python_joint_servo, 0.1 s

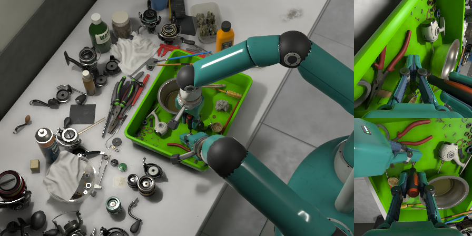R joints -19 55 75 -23 58 122, 566 -38 98, 0 -1 -100, 100 1 0, 21. L joints -15 58 116 10 -38 -131, 572 -12 24, 68 -31 -66, 50 -46 73, 0. Torso joints 491. Camera 132 734 1658, 26 -42 -87, -87 -49 -3
right.servo_j([-0.326, 0.966, 1.316, -0.399, 1.014, 2.127])
right.gripper.move(0.021)
left.servo_j([-0.264, 1.016, 2.027, 0.183, -0.658, -2.279])
left.gripper.move(0.000)
torso.move(0.491)

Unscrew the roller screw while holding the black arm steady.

right.servo_j([-0.324, 0.978, 1.304, -0.395, 1.019, 1.643])
right.gripper.move(0.000)
left.servo_j([-0.262, 1.025, 2.020, 0.189, -0.648, -2.286])
